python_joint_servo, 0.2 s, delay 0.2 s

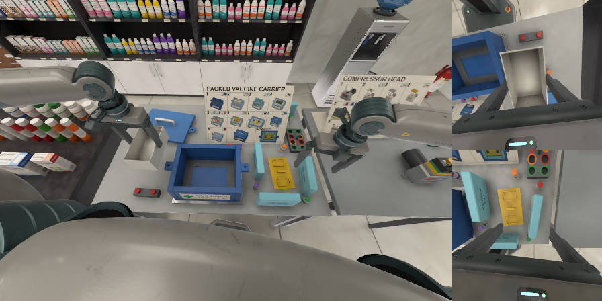R joints 90 59 -101 135 -98 82 -104, 431 -277 179, 0 0 -100, 0 -100 0, 128. L joints 106 77 -112 138 87 -82 66, 394 377 218, 1 0 -100, -11 99 -1, 98. Torso joints 764. Base. Camera 122 13 695, 52 9 -85, 18 -98 0
right.servo_j([1.566, 1.036, -1.771, 2.348, -1.717, 1.428, -1.818])
right.gripper.move(0.128)
left.servo_j([1.851, 1.342, -1.963, 2.401, 1.520, -1.437, 1.158])
left.gripper.move(0.098)
torso.move(0.764)
base.move(0.000, 0.000, 0.000)

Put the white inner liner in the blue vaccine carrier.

left.servo_j([1.863, 1.130, -1.905, 2.482, 1.589, -1.433, 0.923])
left.gripper.move(0.092)
